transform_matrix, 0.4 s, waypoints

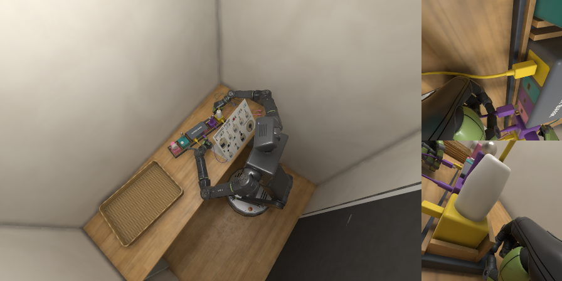R 545 -338 20, 14 31 -94, 64 70 32, 0, tips 17 37 106, 19 57 108, 7 43 75, -10 40 66, -21 39 59. L 489 -67 59, 16 -99 -2, 5 -1 100, 0, tips 18 -38 106, 20 -52 107, 7 -45 62, -10 -43 56, -22 -42 50. Base. Camera 42 524 1449, 26 -37 -89, -88 -46 -7
right matrix: -0.758 0.638 0.139 0.545 0.645 0.700 0.307 -0.338 0.099 0.322 -0.941 0.020; gripper: 0.000; thumb: 0.017 0.037 0.106; index: 0.019 0.057 0.108; middle: 0.007 0.043 0.075; ring: -0.010 0.040 0.066; little: -0.021 0.039 0.059
left matrix: 0.986 0.049 0.158 0.489 0.158 -0.010 -0.987 -0.067 -0.047 0.999 -0.018 0.059; gripper: 0.000; thumb: 0.018 -0.038 0.106; index: 0.020 -0.052 0.107; middle: 0.007 -0.045 0.062; ring: -0.010 -0.043 0.056; little: -0.022 -0.042 0.050
base: 0.000 0.000 0.000

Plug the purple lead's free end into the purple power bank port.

right ring: -0.010 0.040 0.067
left matrix: 0.987 0.058 0.150 0.490 0.150 -0.003 -0.989 -0.069 -0.056 0.998 -0.012 0.057; thumb: 0.020 -0.052 0.098; index: 0.022 -0.039 0.098; ring: -0.011 -0.043 0.055
